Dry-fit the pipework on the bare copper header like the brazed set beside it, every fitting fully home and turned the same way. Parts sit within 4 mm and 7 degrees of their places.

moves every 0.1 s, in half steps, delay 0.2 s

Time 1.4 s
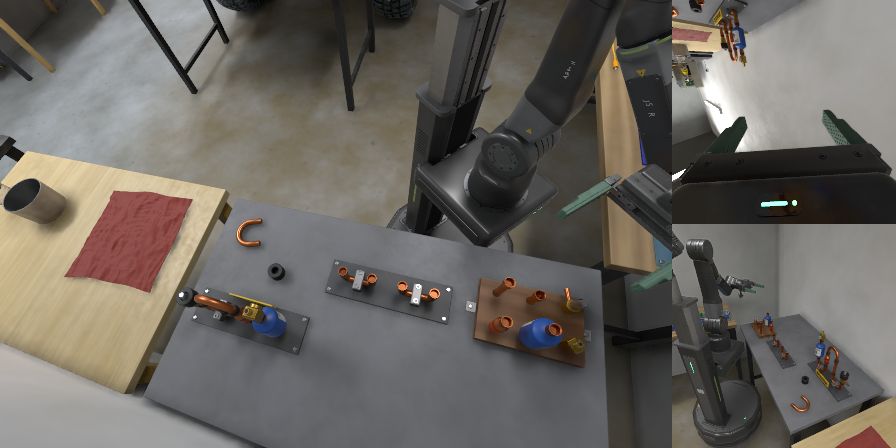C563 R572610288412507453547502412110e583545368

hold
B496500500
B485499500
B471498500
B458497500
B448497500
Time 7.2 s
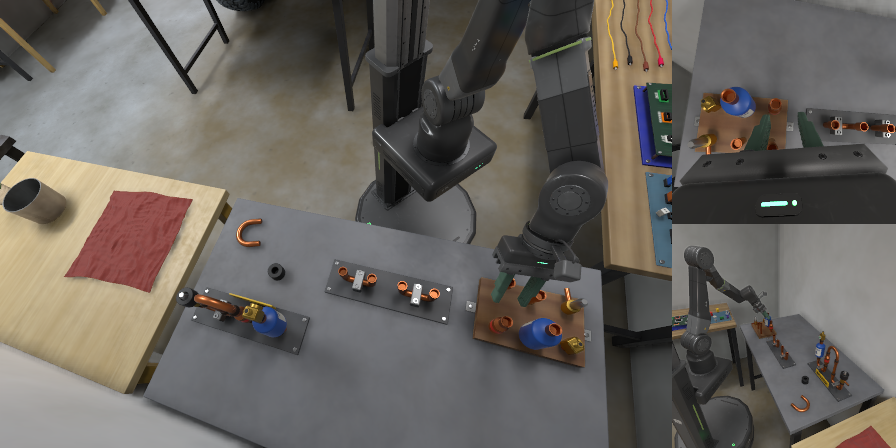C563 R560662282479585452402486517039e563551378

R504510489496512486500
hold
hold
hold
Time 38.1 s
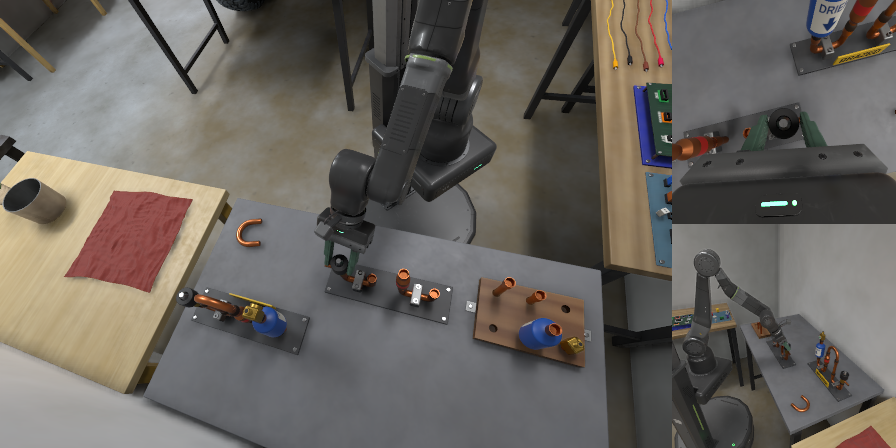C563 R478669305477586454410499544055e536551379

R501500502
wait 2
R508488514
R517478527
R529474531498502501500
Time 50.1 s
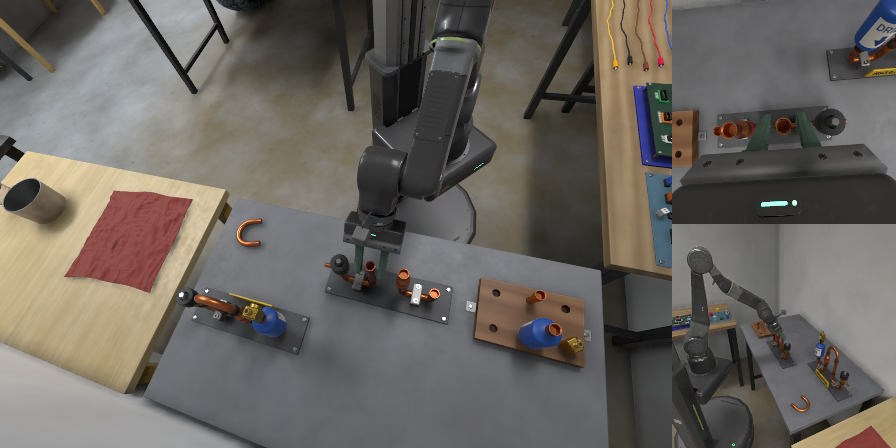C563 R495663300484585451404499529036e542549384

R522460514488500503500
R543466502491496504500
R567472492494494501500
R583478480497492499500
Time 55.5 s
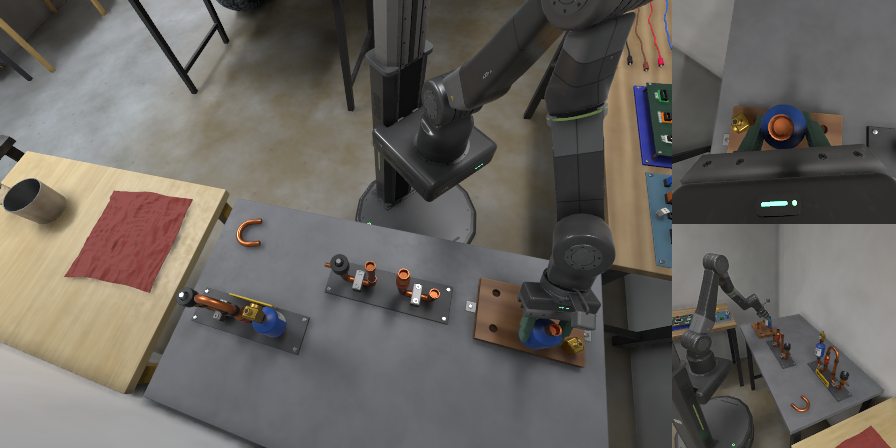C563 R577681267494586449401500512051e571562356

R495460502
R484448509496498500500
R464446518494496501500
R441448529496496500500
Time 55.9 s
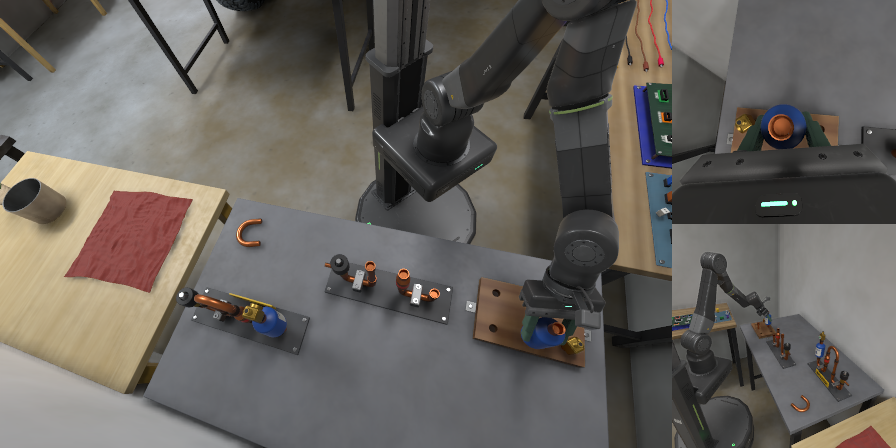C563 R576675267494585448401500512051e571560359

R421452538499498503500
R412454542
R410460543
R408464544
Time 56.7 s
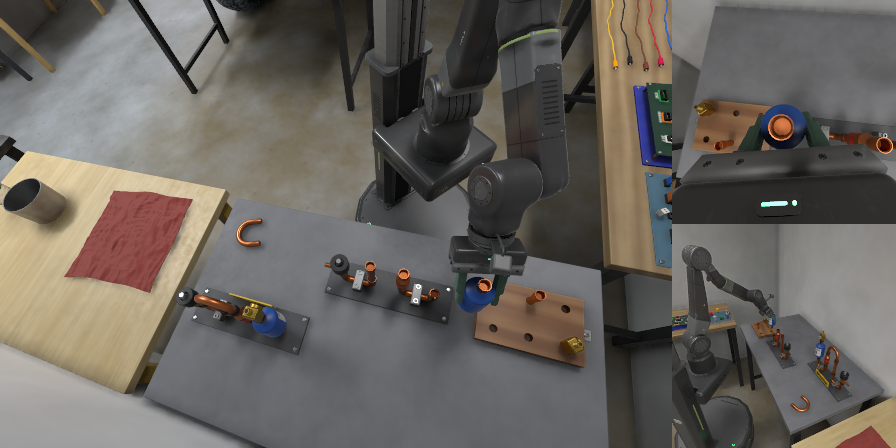C563 R541657284495584447400500510051e555549383

R459508521504502500500
R480508509
R495504504
R501500502
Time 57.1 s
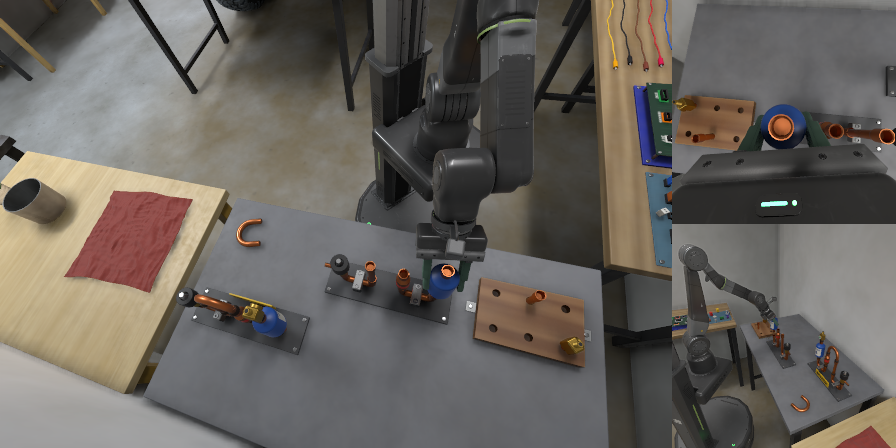C563 R530657289494585448401500511051e552548388

hold
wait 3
R502508499
R502516499501500502500
R501518502
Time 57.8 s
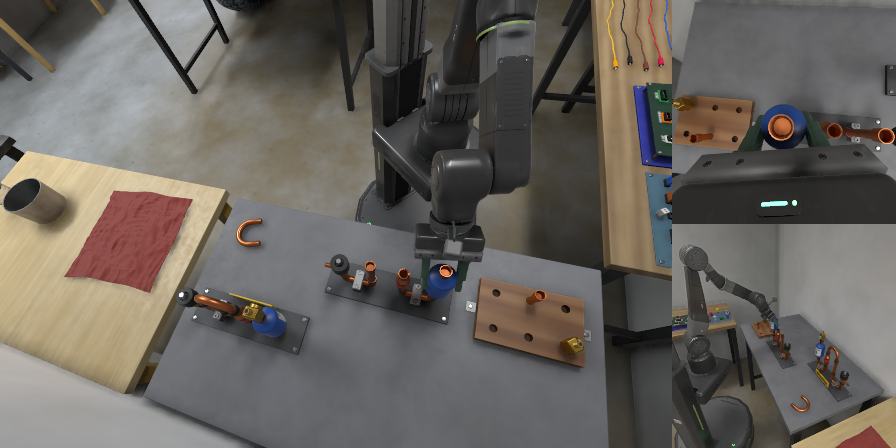C563 R529658289494585448401500511051e551548388

R501518502
R501516502
R501514502
R501514502
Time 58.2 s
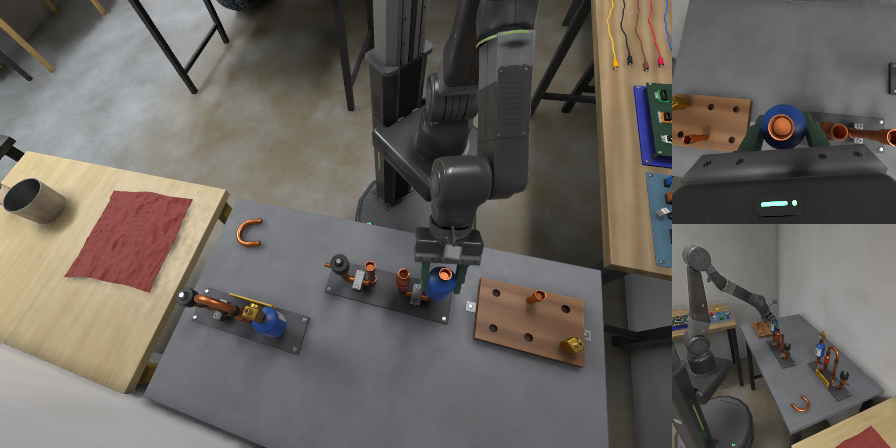C563 R529662289494586449401499511051e551549384

R501516502
R501518502502500499500
R501522502
R501526502
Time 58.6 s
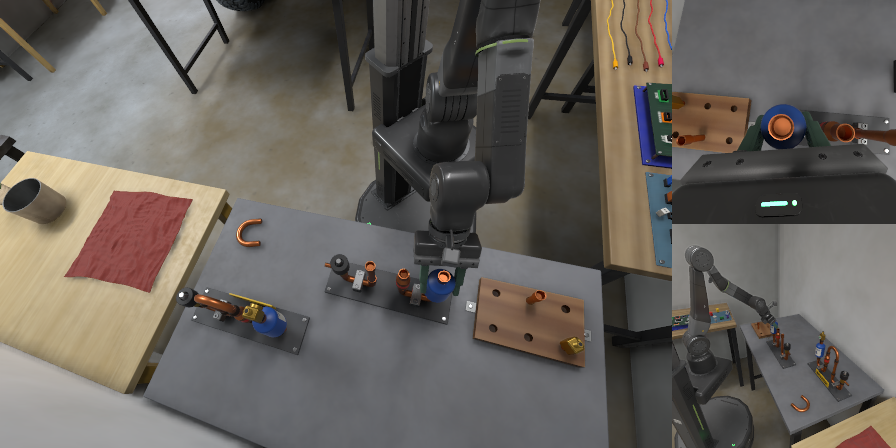C563 R529665289494586449401500511051e551549381

R501524502502500499500
R501528502
R501530502
R501530502506500499500
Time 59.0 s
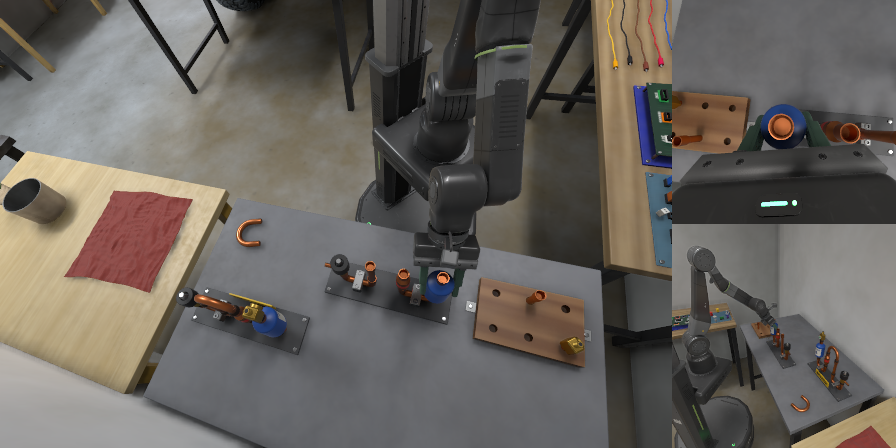C563 R529667289494585448401500511051e551550379

hold
hold
R501520502504500500500
R501510502
R500504500
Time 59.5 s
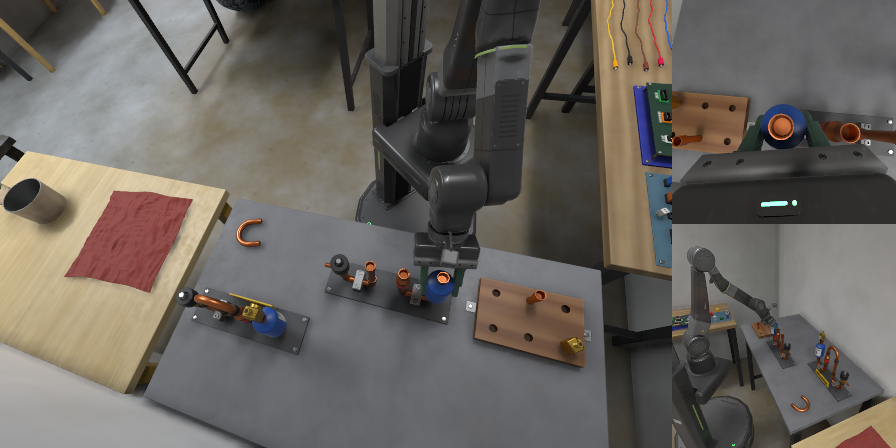C563 R529667289494585448401500511051e551550379

R500498500502500499500
R501496502
hold
hold
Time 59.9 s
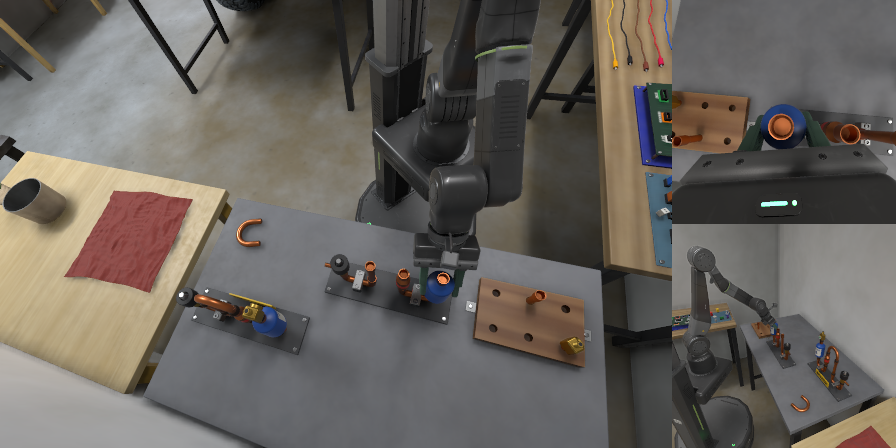C563 R529667289494586449401500511051e551550380

R501496502500500500517
hold
hold
hold
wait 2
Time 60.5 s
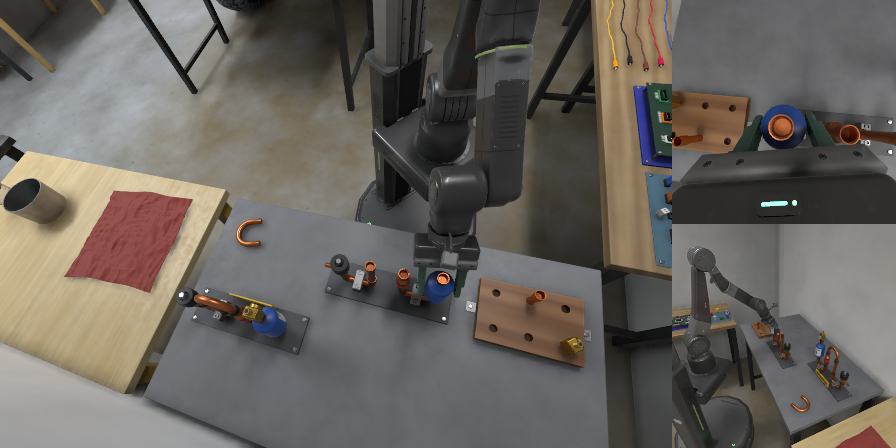C563 R529667289494586449401500511068e551550380

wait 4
R501500502
hold
hold
R503490516
R507478534
R513472547499506498500
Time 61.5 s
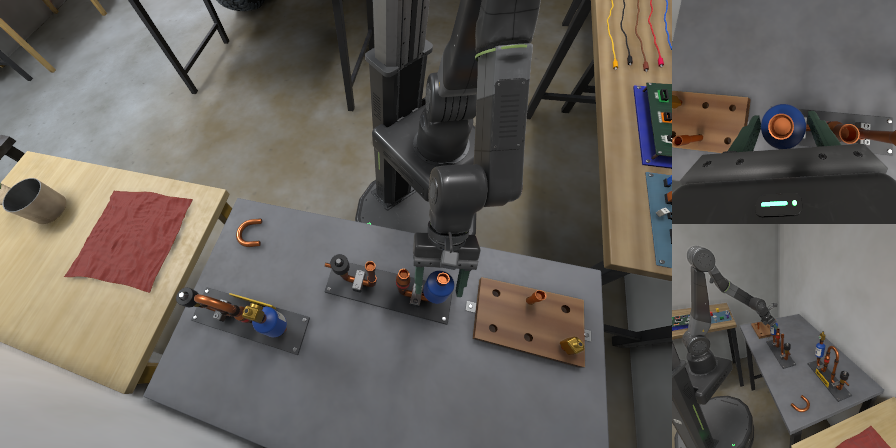C563 R529667289494586449401500511068e551550380

R521474550501512493500
R538486549507514492500
R555500543514514492500
R573510526519514494500
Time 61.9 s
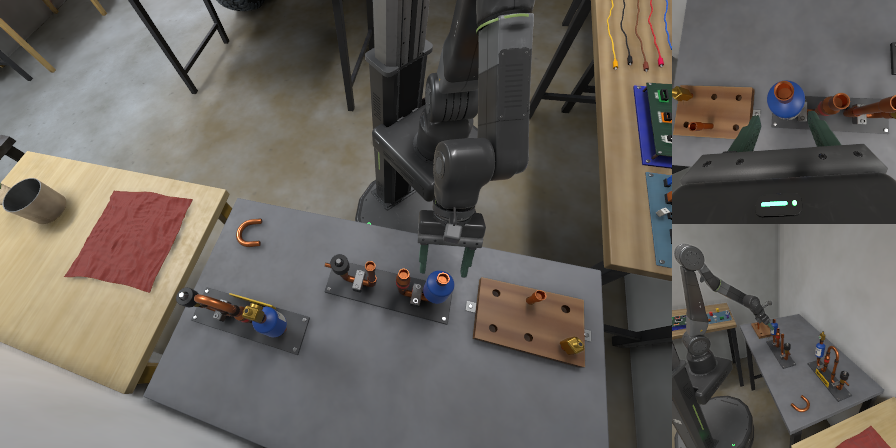C563 R533661299494587450402503517068e552547392

R585518508522516495495
R589524488521518497500
R592526476519522502489
R593524468516526506500
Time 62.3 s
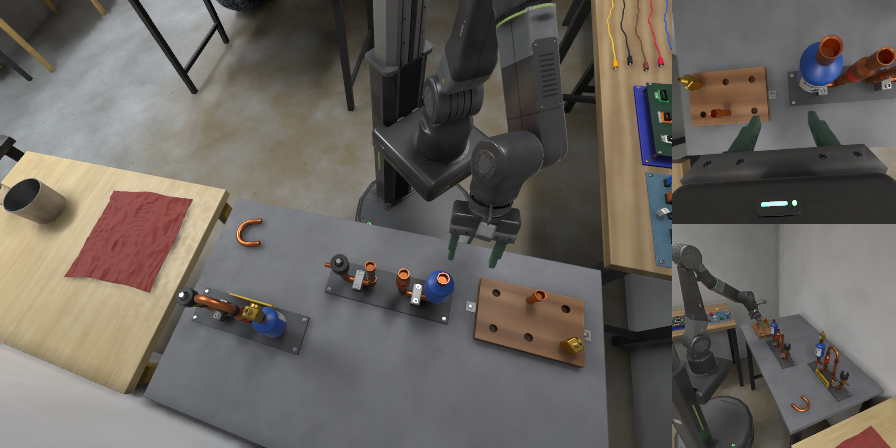C563 R549664304492593464405504530068e555547394

R591524463512528508494
R585522459507532510500
R580520459501532513496
R573518458497532512500
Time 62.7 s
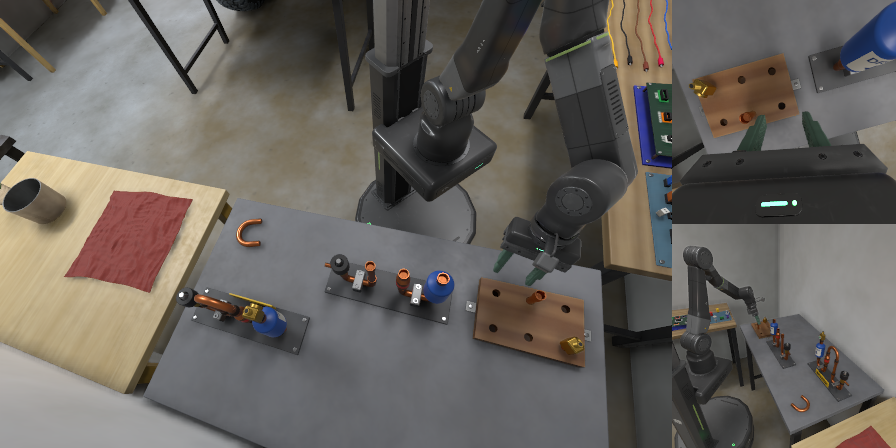C563 R569670296481595477413494548052e566551378

R566518457492532512500
R557516456490532511500
R550512455487532510500
R539508451484532509500
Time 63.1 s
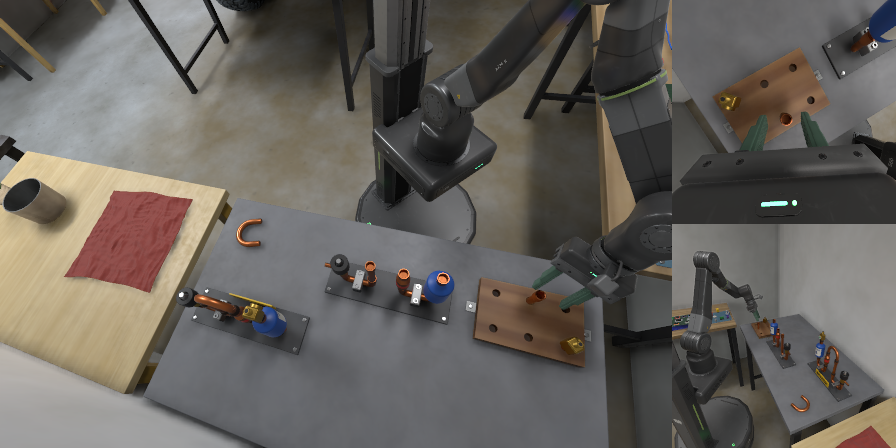C563 R585674286466592481429488569048e580559365

R530508449484530509500
R525510449484530507500
R524512452482530508500
R524516461484526507500
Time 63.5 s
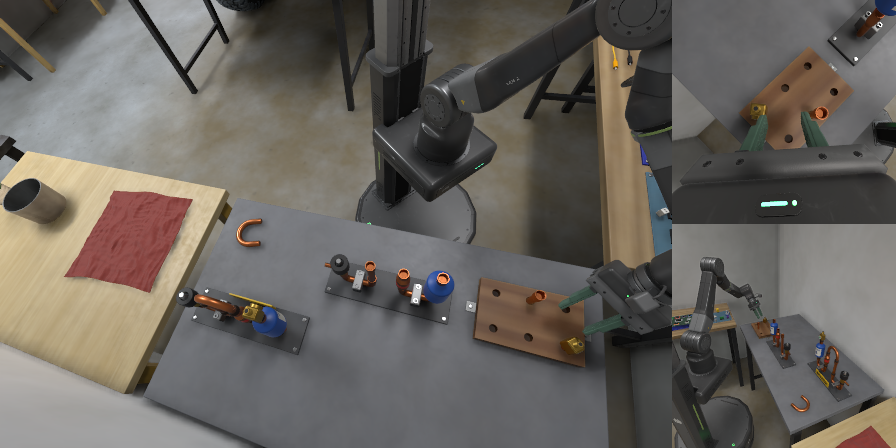C563 R594676275454587481448492585048e590569355

R522516470485520507500
R515510484491512504500
R505502496
hold
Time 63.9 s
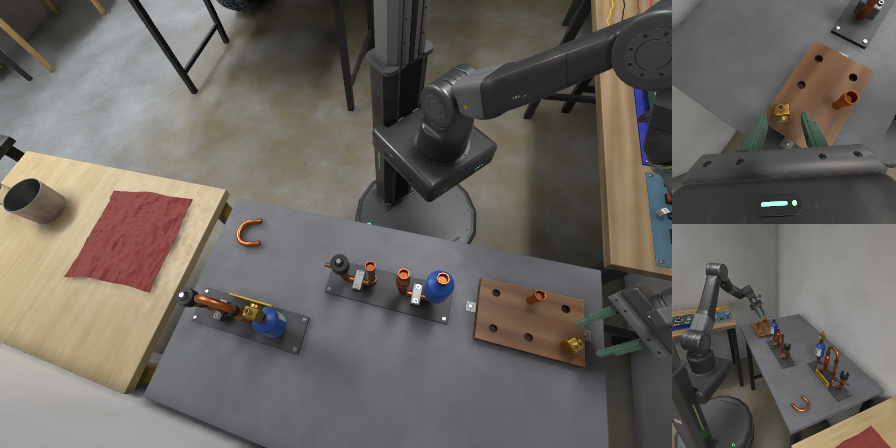C563 R599680267446582481465499594048e598579347

R498498501
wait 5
R496498502
hold
hold
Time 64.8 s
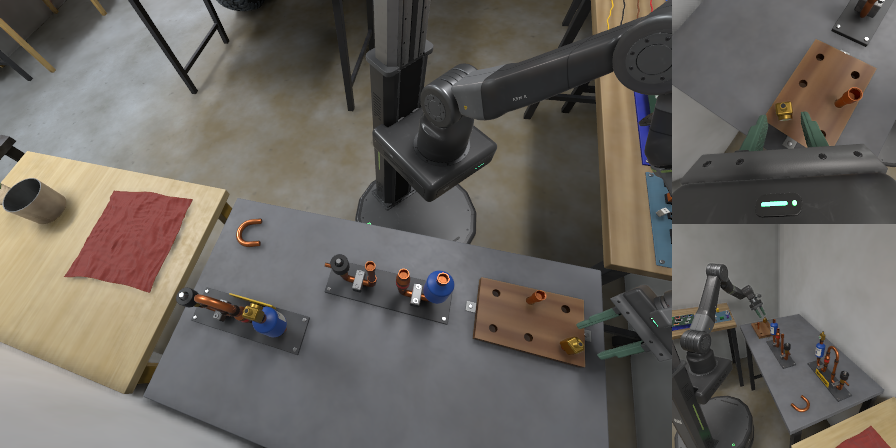C563 R599680266446582480466500594048e598580346

hold
R490512498500494500500
R480528496500490500500
R475532494
R477530493499496498500
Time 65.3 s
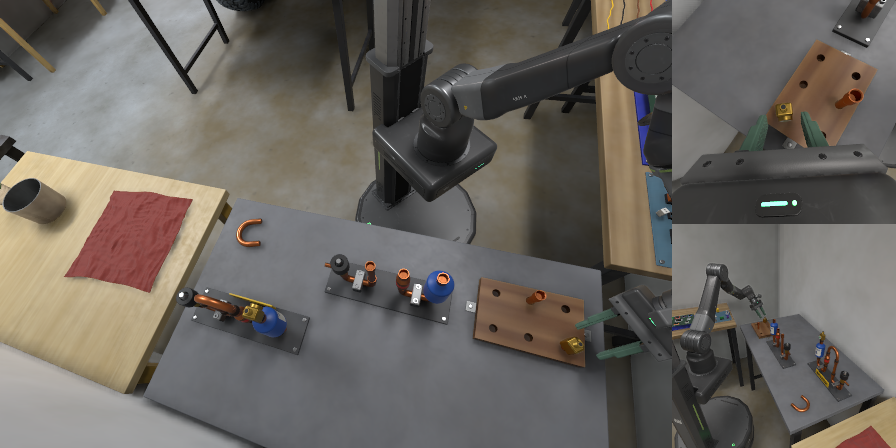C563 R598681266446582479464500593048e598580346

R482526495
R485522496500498500460
R490514498498500501460
R496504500498500501460
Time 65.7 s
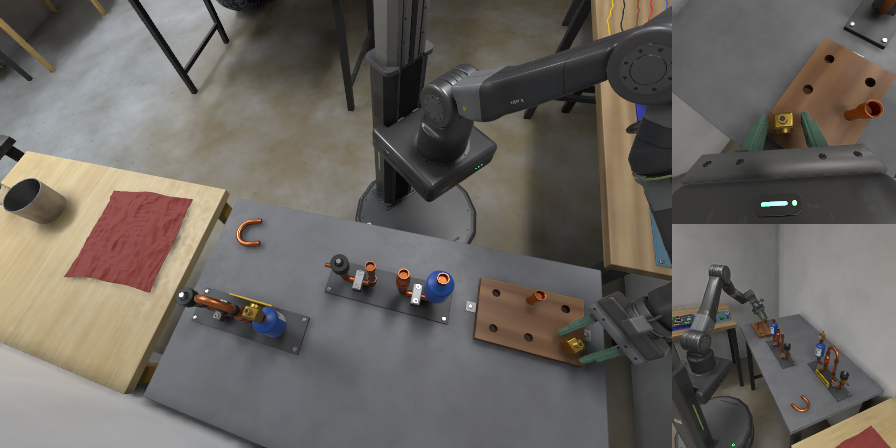C563 R594687265448582478461500592048e597581343

R498498501500500500460
R499498503500500500472
hold
hold
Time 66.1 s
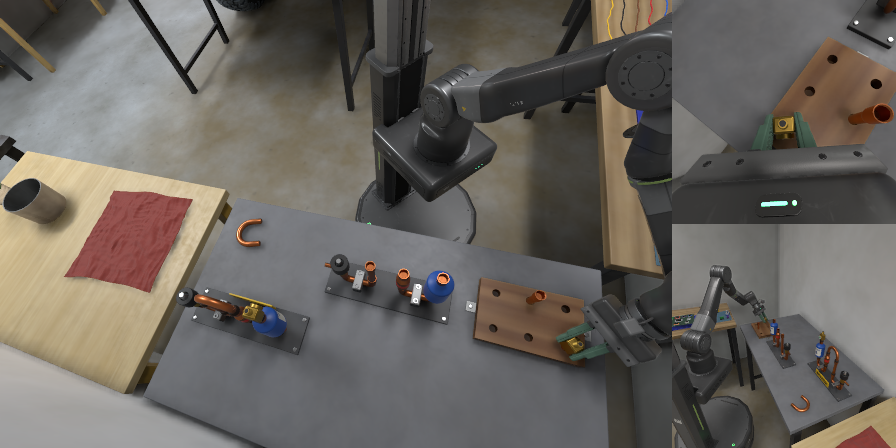C563 R592690264447582477460500592028e597583342

hold
hold
R498480501
R495462502502498499500
R486450508502490495500
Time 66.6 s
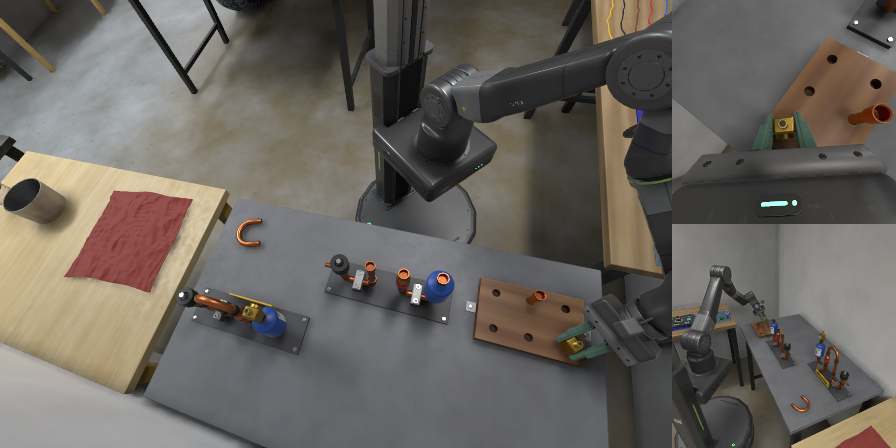C563 R592690264447582477460500592028e597582342

R472444515504480489500
R454440521508474488500
R442438527511470491500
R434440530512470492500
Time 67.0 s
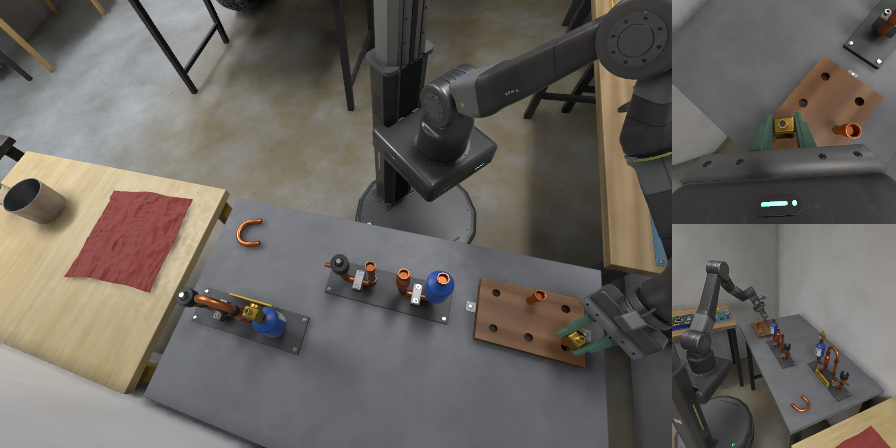C563 R588678266454585474451500587028e591574348

R432440533509470491500
R429442532506470493500
R429442532502470495500
R429442532498470496500
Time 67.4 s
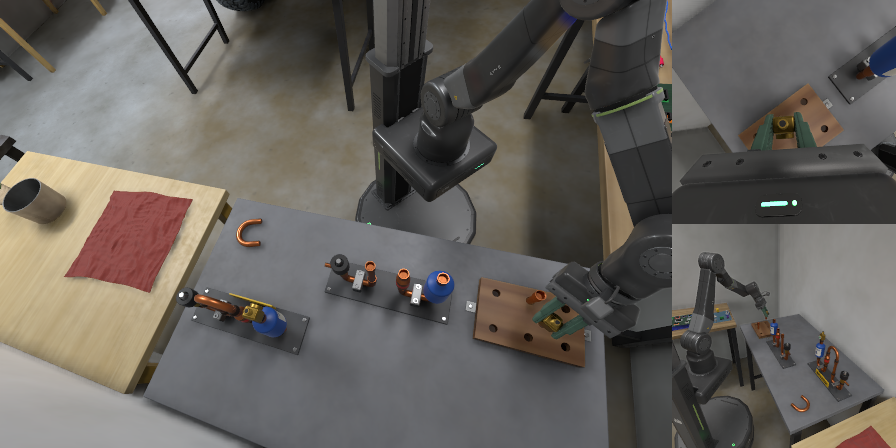C563 R573665272467590471432499573028e576561360

R427442533496470495500
R426444531493472499500
R426444531490474502500
R425444532488474503500
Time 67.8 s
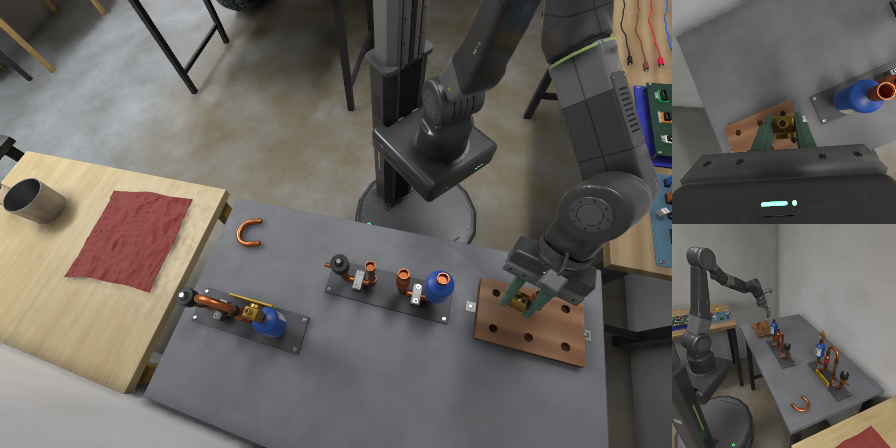C563 R557653279478590463417503555028e563552376

R423446533487476506500
R425450532486480508500
R430458530489482509500
R445476523493486510500
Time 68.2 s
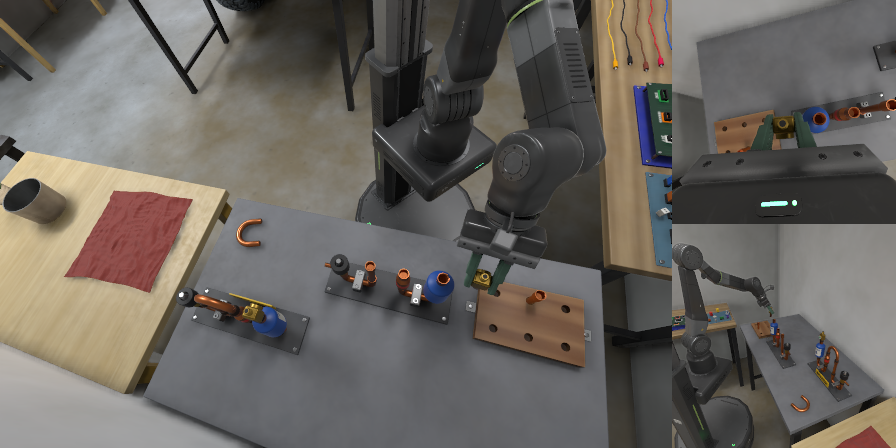C563 R540641286484586451408504538028e555547393

R461492516497490508500
R480498509
R495500502
hold
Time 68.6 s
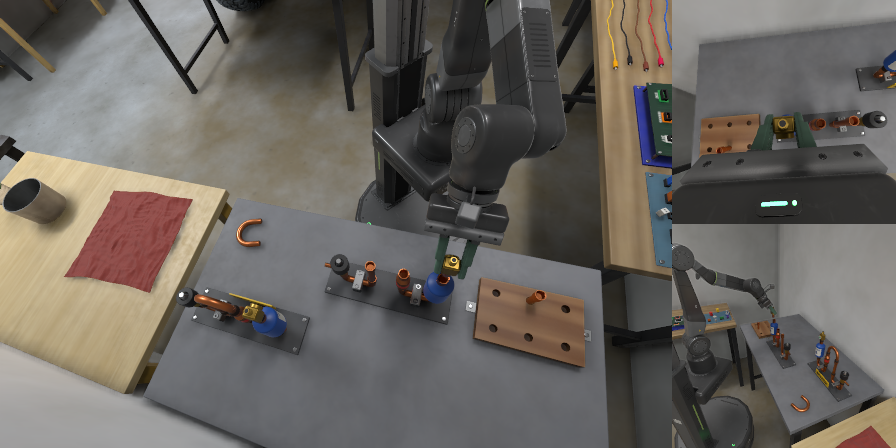C563 R529637290484582445404500528028e553546402

R501500502498500501500
hold
R501498502
hold
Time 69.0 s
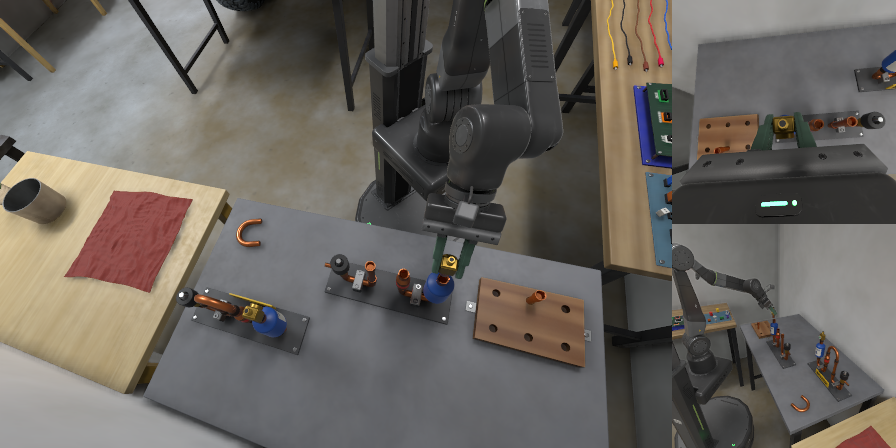C563 R529637291484582445404500529028e552546402

hold
hold
hold
R503500501
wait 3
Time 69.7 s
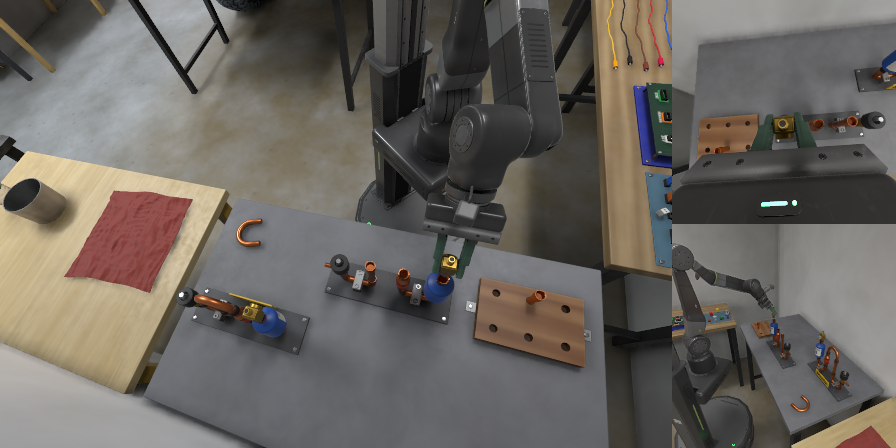C563 R529637290484582445404500529028e552546403

R503504497
R503510492502500499500
R502512495
R500512500
R501514502
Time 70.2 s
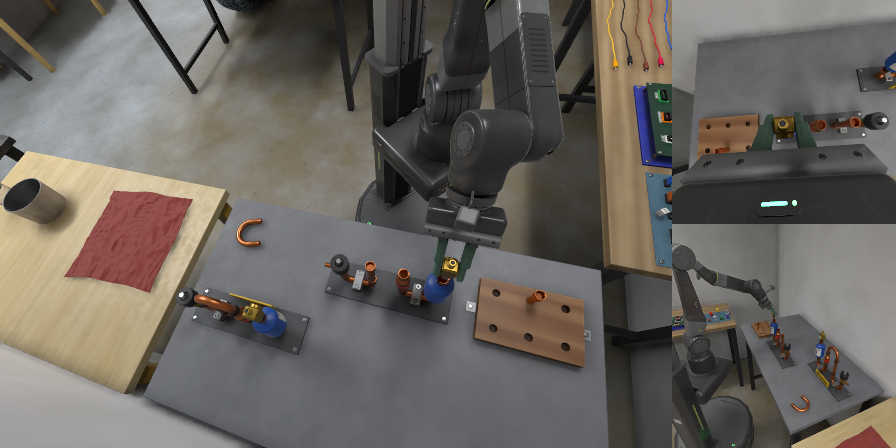C563 R529638290484582445404500529028e553546401

R501514502
R501514502
R501516502
R502520504
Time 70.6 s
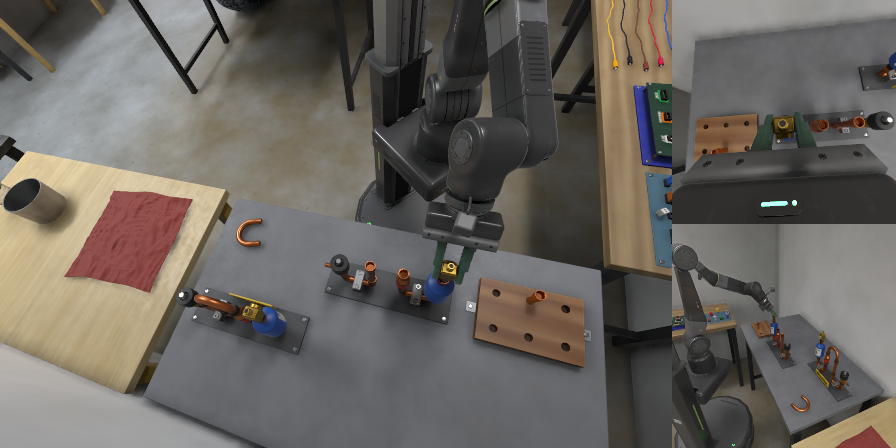C563 R529642289484582445404500529028e553546399

R502524504
R502528504504500498500
R501530502
R502528504504500500500
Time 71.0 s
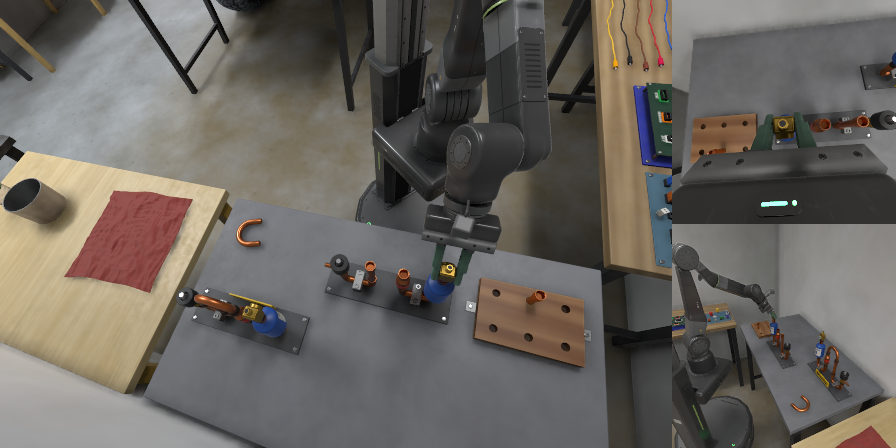C563 R529645290484582445404500528028e553546397

hold
R501528502
hold
hold
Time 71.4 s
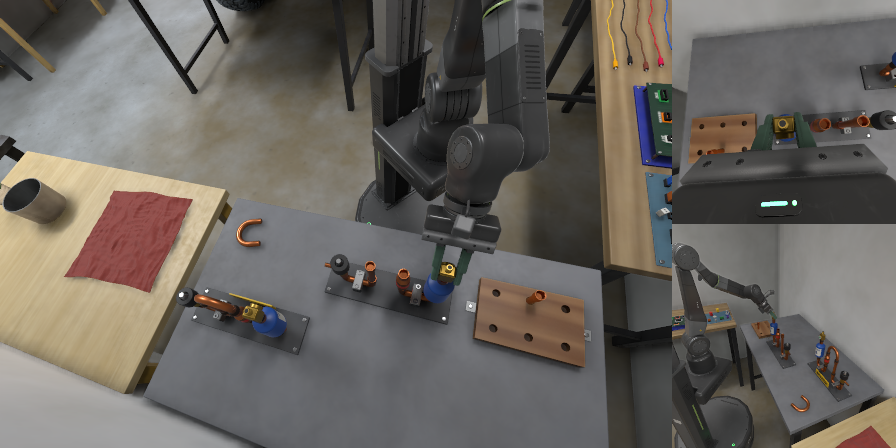C563 R529645290483581444404500528028e553546396

R500520500505500498500
R500510500504500498500
R501504502
R503498501502500499500
R503496501
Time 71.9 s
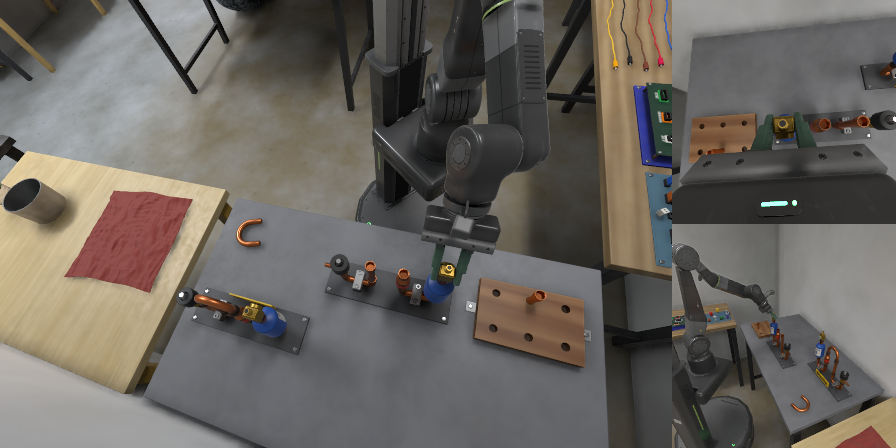C563 R529645290484582445404500528028e553546397

hold
R501496502
hold
R501498502500500500516
hold
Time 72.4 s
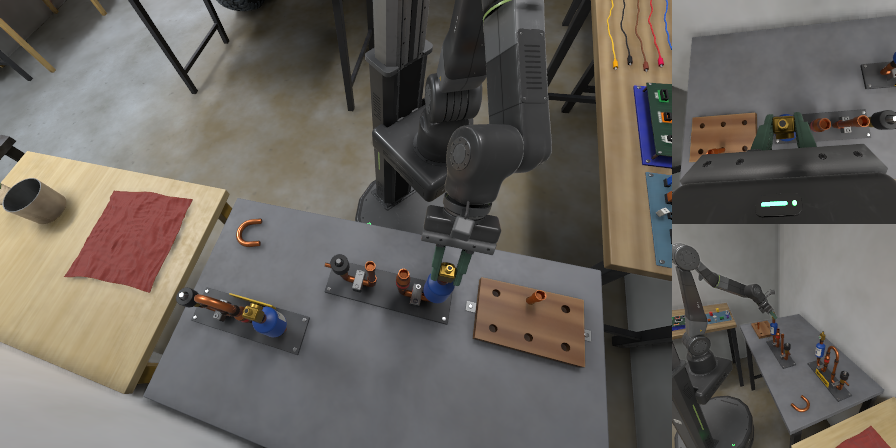C563 R529645290484582446404500528028e553546397

hold
hold
R501498502
hold
hold
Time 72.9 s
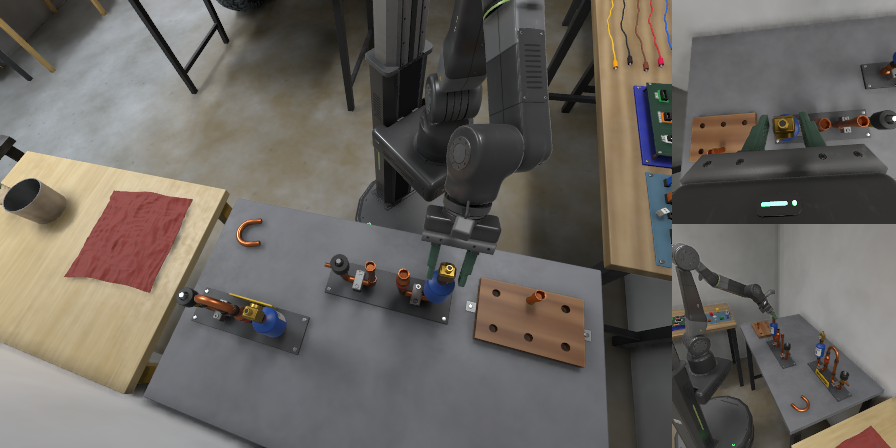C563 R529645290484582446404500528044e553546397

hold
R503484512
R505466526498500501500
R501452537493502499500
R491452544490506498500
R467462552497512497500
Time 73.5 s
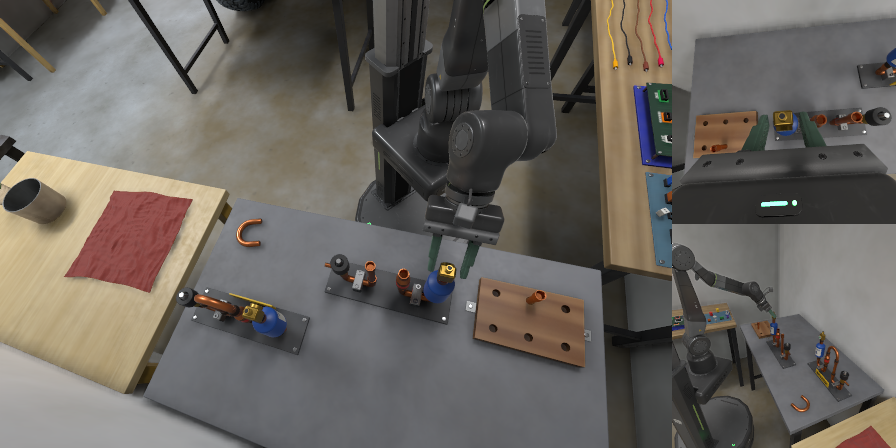C563 R530640293484582445404500528044e553546402

R444476561505520496500
R427492562511528495500
R419504559515532493500
R417514553518534492500
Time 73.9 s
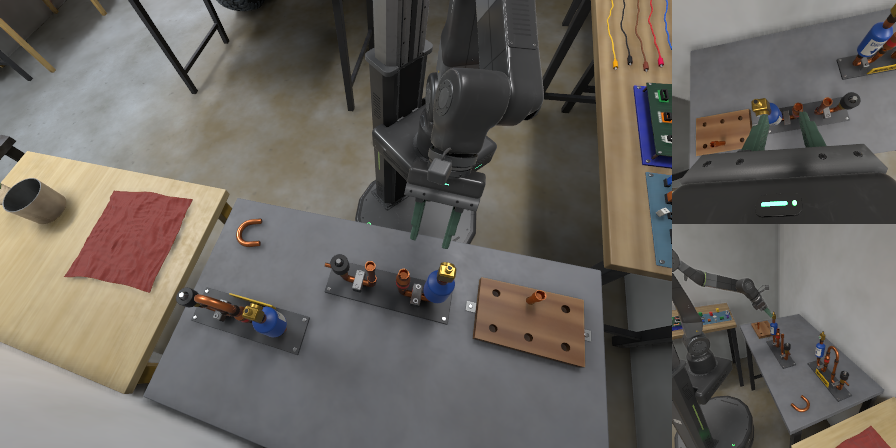C563 R521633305480582446408503539044e553546416

R417518549520532491507
R418522546520532491500
R421524545520532491515
R422526542521532488500
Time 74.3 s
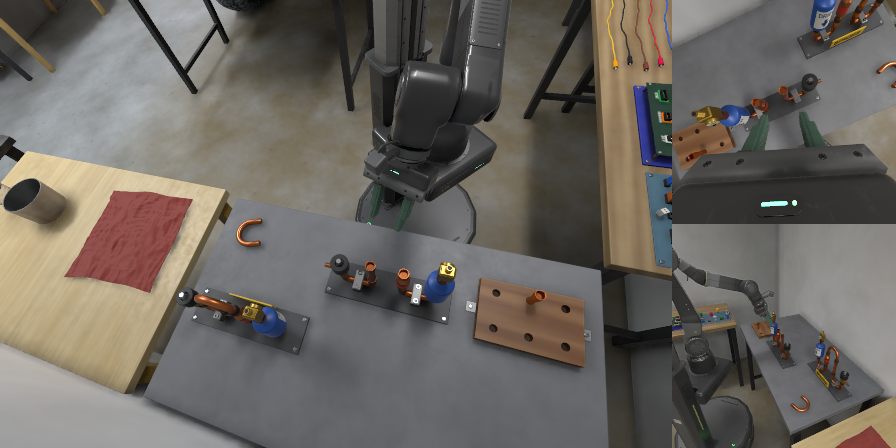C563 R502636317475589463421503561044e554546415

R421526538520532486508
R422530536518530487500
R424532535518530485508
R422532531517530484500
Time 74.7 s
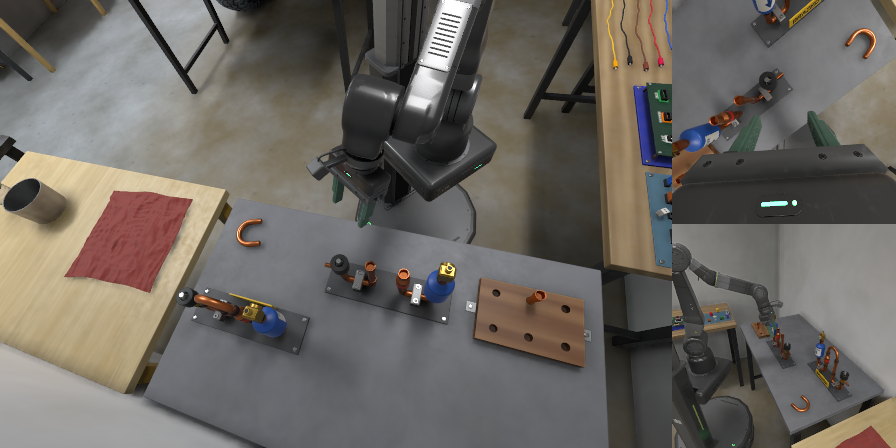C563 R485641326477596482437499578067e550546404

R419534530516528482509
R418538528515528480500
R415540526515528480510
R412542520512526479500
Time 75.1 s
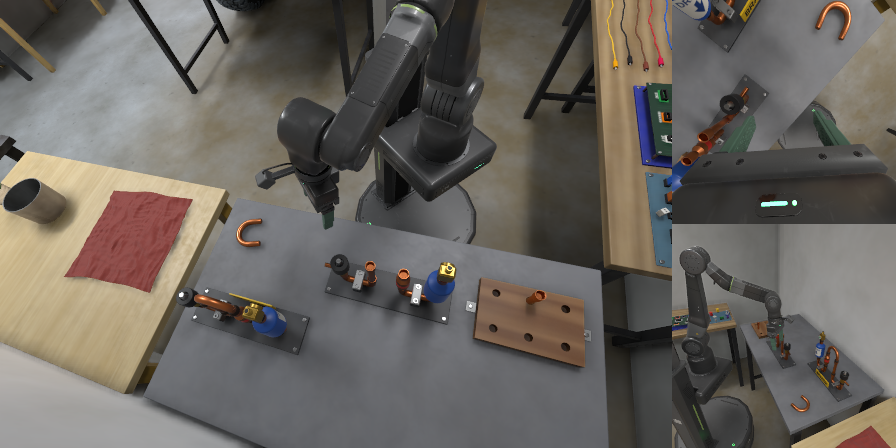C563 R467649333489599498456497590084e538548390

R413544517511524480509
R413546516508522479500
R413548511506520480500
R412550509502518481500
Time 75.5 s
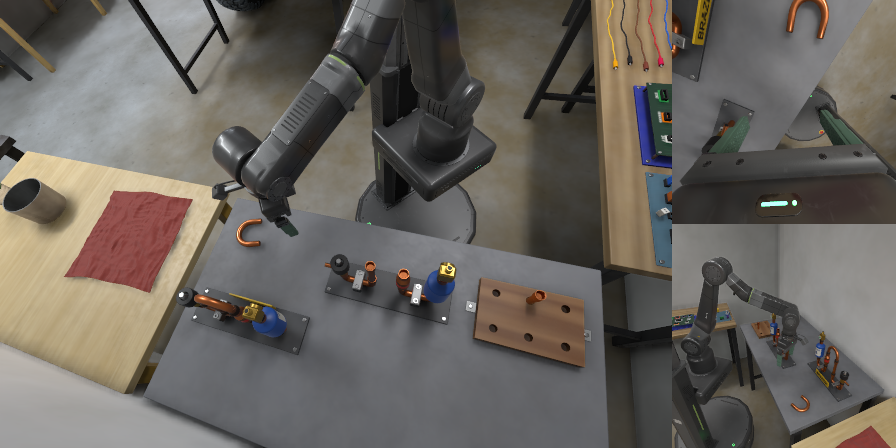C563 R447659337506599508473494596103e517557376

R415550510501516482500
R415552512501514482500
R415554512499514483503
R418556513495512485500
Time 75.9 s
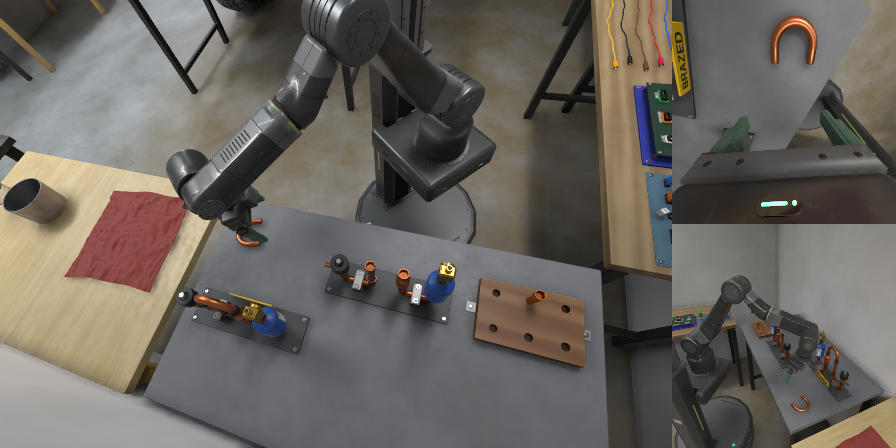C563 R428670339523597508485495599103e494572369

R423554515496510486500
R441546516498508490500
R460536514497506493500
R480518509497504497500
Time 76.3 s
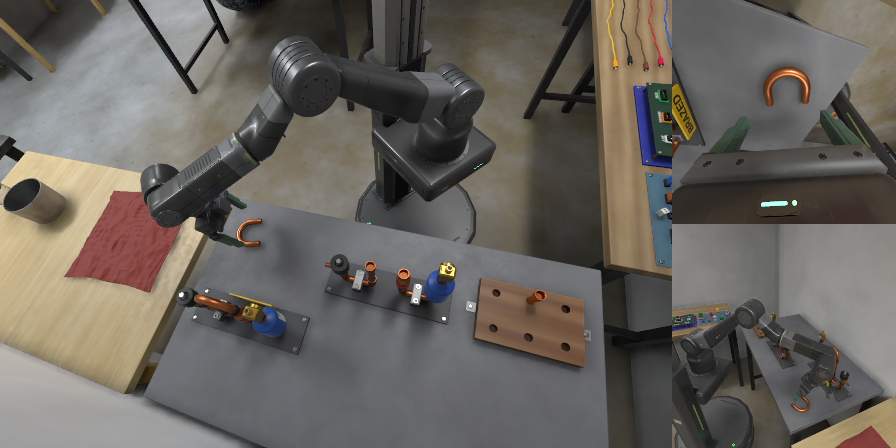C563 R410683342535593504494498600106e474593367

R495506502
hold
hold
hold
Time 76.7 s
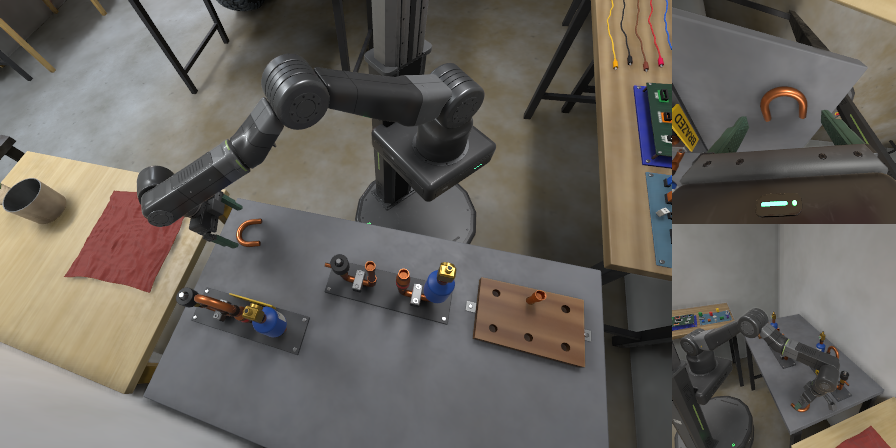C563 R405686344538593501496500600106e468601368

hold
hold
R504498498
hold
R504498498
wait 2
R509516500
R515534500
R518538501
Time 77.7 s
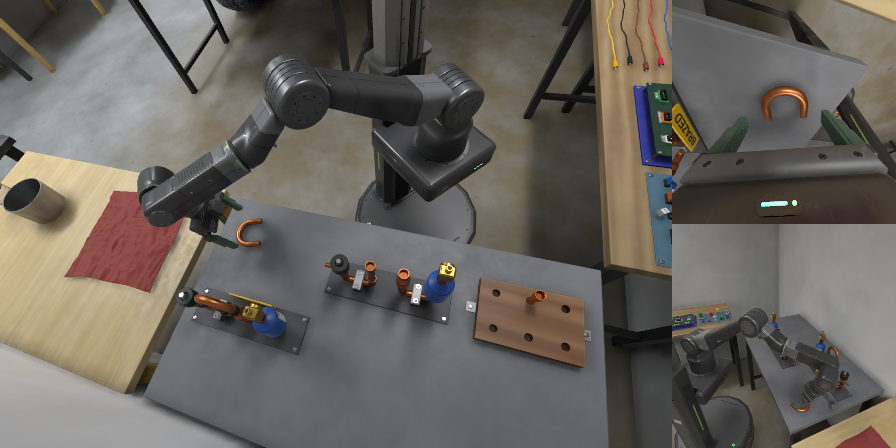C563 R406686344537593501496500600106e468600368

R518534501
R515530500
R513524500502500499460
R509514500502500499460
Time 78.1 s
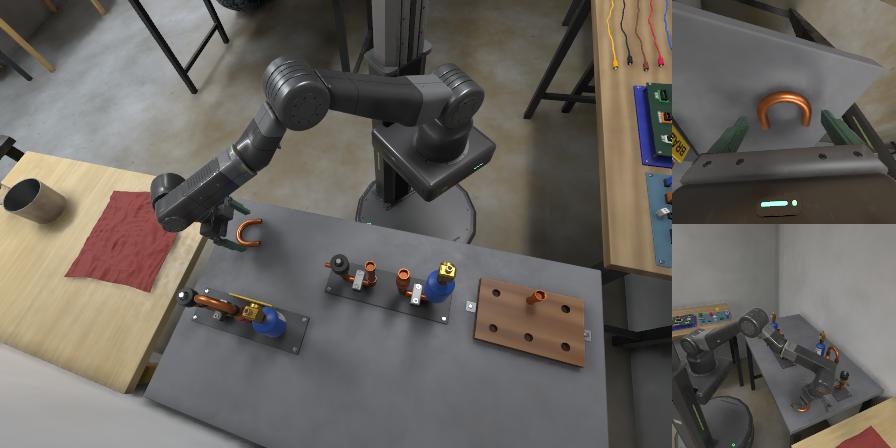C563 R409694344537593501496500600106e468601367

R504504500500500500460
R502500499498500501460
R502500499500500500490
R502500499501500502490
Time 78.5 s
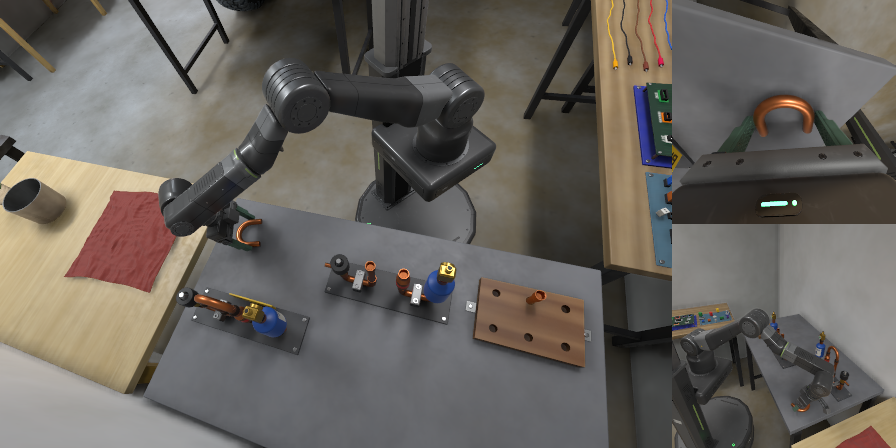C563 R410698344538593502496500600086e468602366

R502500499501500502490
hold
hold
hold
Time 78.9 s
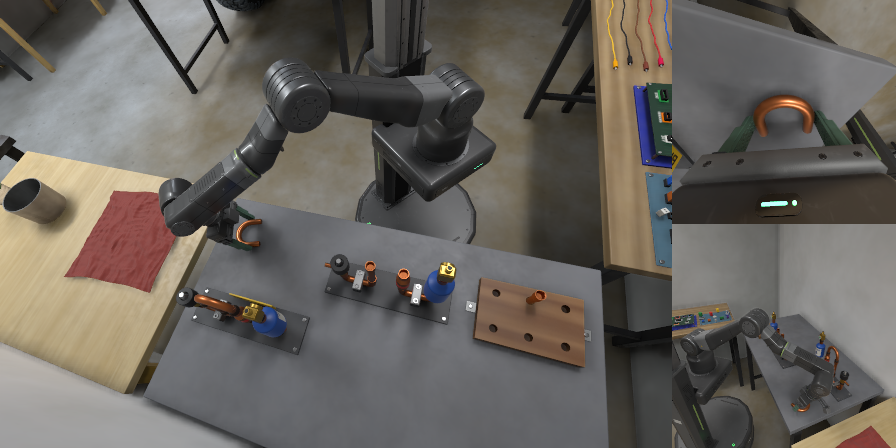C563 R410698344537593502496499600086e468602366

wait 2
R510480498496498506500
R518460496491496515500
R539444493488492523500
R555438490488488527500
R565438488487486530500
